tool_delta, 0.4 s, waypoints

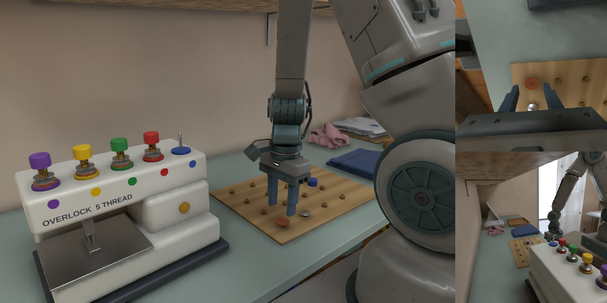R 118 352 617, -1 100 0, -59 0 81, 47. Base. Camera 418, -1 34 94, 100 2 0

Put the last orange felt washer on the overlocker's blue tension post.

R494500508500499496500 B500500500
